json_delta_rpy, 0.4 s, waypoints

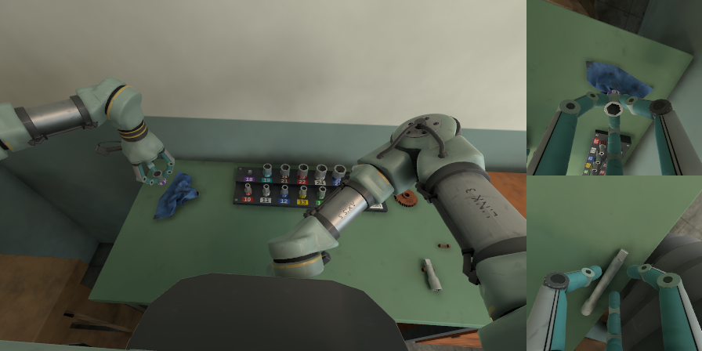R 248 -31 34, 0 2 -100, -100 0 0, 44, tips 0 -29 146, 26 15 146, -26 15 146. L 512 331 127, 0 0 -100, 68 73 0, 19, tips 0 16 145, 15 -9 146, -16 -9 145. Base. Camera 103 7 646, 63 4 -77, 6 -100 0

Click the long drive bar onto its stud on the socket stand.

{"right": {"position": {"x": 0.3, "y": -0.2, "z": -20.4}, "rotation": {"roll": 0.5, "pitch": 0.1, "yaw": -0.1}, "grip": 0.30, "thumb": {"thumb_x": 0.0, "thumb_y": 0.7, "thumb_z": 0.0}, "index": {"index_x": 0.1, "index_y": 0.0, "index_z": -0.1}, "middle": {"middle_x": 0.0, "middle_y": -0.1, "middle_z": 0.0}}, "left": {"position": {"x": 0.8, "y": 0.1, "z": -0.2}, "rotation": {"roll": 0.1, "pitch": -0.1, "yaw": 0.3}, "grip": 0.03, "thumb": {"thumb_x": -1.0, "thumb_y": -23.0, "thumb_z": -13.0}, "index": {"index_x": -28.3, "index_y": 15.8, "index_z": -19.1}, "middle": {"middle_x": 30.0, "middle_y": 20.0, "middle_z": -24.0}}, "base": {"forward": 0.0, "left": 0.1, "turn_left": 0.0}}
